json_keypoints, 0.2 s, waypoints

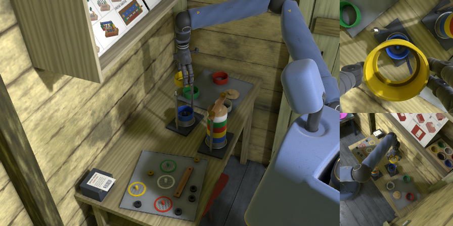R 832 -210 316, 0 -1 -100, -88 47 -1, 90, tips 0 -58 176, 15 55 178, -15 55 178. Base. Camera -272 931 1432, 56 -52 -65, -71 -70 -5
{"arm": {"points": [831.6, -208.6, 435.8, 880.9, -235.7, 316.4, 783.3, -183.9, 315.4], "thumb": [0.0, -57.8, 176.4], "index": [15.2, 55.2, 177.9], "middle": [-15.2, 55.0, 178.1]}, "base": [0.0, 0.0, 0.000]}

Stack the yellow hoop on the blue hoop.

{"arm": {"points": [831.4, -207.5, 392.9, 874.5, -229.7, 273.1, 789.7, -184.7, 272.7], "thumb": [0.0, -45.2, 175.7], "index": [15.2, 44.7, 176.9], "middle": [-15.2, 45.5, 177.5]}, "base": [0.1, 0.1, 0.000]}
